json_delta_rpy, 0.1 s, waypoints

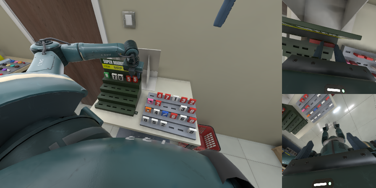R 288 -3 539, 0 0 -100, 0 -100 0, 110. L 475 381 187, 28 17 -94, 40 -92 -5, 35. Base. Head 37 47. Camera 93 48 559, 55 41 -73, 60 -80 0

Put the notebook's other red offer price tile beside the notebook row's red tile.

{"right": {"position": {"x": 0.2, "y": -0.2, "z": -0.5}}, "left": {"position": {"x": 0.0, "y": 0.0, "z": -6.0}, "rotation": {"roll": 0.2, "pitch": 0.2, "yaw": -0.1}, "grip": 0.01}, "base": {"forward": -0.2, "left": -0.4, "turn_left": 0.0}, "head": {"pan": -0.1, "tilt": -0.1}}
